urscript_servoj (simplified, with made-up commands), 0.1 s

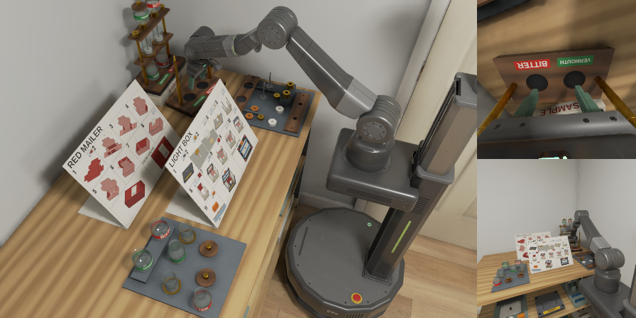R joints 8 66 45 -1 57 5, 786 -172 86, 22 -4 -98, 21 98 0, 70. Torso joints 534. Base. Camera 162 1042 1165, 22 -61 -76, -94 -34 0
servoj([0.1415, 1.1458, 0.7821, -0.0144, 0.9882, 0.0789])
rq_move(93)
set_torso([0.534])
set_base([0.000, 0.000, 0.0000])

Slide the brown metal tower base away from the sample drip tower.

servoj([0.1418, 1.1578, 0.7780, -0.0145, 0.9806, 0.0787])
set_base([0.000, 0.000, 0.0006])
